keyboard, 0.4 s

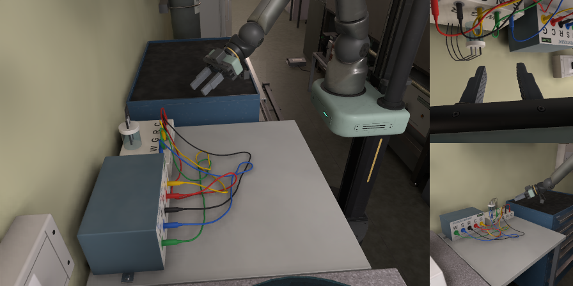R -54 389 837, -68 46 -56, 63 0 -77, 40. Camera 587, -2 57 82, 100 3 0

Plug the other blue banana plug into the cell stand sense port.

esc
